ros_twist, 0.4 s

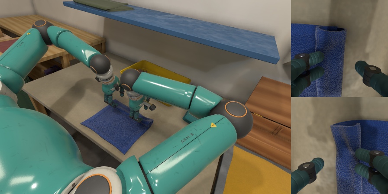R 477 -77 862, 38 -2 -92, -92 0 -38, 42, tips 0 -30 146, 12 29 147, -12 29 147. L 478 71 863, 37 0 -93, 93 -1 37, 42, tips 0 30 145, 12 -29 147, -12 -29 147. Base. Camera 55 -318 1342, 68 38 -62, 55 -83 10

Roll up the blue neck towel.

right_twist: {linear: {x: 0.025, y: 0.000, z: -0.005}, angular: {x: 0.02, y: 0.62, z: -0.02}}
right_gripper: {position: 0.043}
right_thumb: {thumb_x: 0.000, thumb_y: 0.000, thumb_z: 0.000}
right_index: {index_x: 0.000, index_y: 0.000, index_z: 0.000}
right_middle: {middle_x: 0.000, middle_y: 0.000, middle_z: 0.000}
left_twist: {linear: {x: 0.036, y: 0.000, z: -0.005}, angular: {x: -0.01, y: 0.60, z: 0.00}}
left_gripper: {position: 0.043}
left_thumb: {thumb_x: 0.000, thumb_y: 0.000, thumb_z: 0.000}
left_index: {index_x: 0.000, index_y: 0.000, index_z: 0.000}
left_middle: {middle_x: 0.000, middle_y: 0.000, middle_z: 0.000}
cmd_vel: {linear: {x: 0.000, y: 0.000}, angular: {z: 0.000}}
